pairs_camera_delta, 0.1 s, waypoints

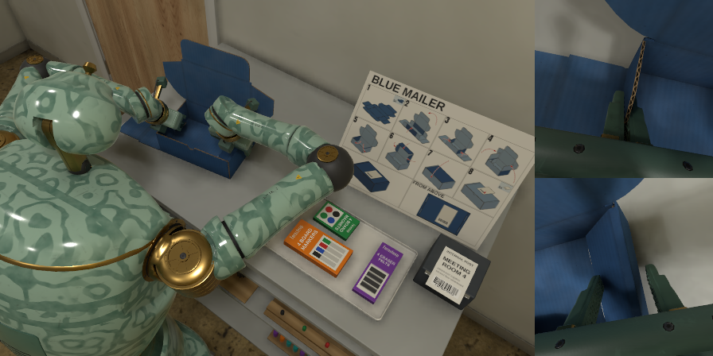R -82 -86 1153, 7 27 96, 89 43 -18, 53. L -264 -164 1244, 25 9 97, 90 36 -26, 3. Base. Camera 1701, 2 -61 -80

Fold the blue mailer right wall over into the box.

R: position x=+2 y=+5 z=+7 rotation rx=+1.9 ry=+3.9 rz=-2.7 grip=-5 | L: position x=-1 y=+2 z=+4 rotation rx=+0.0 ry=+1.0 rz=-0.7 grip=-3 | base forward=+0 left=+0 turn_left=+0.0
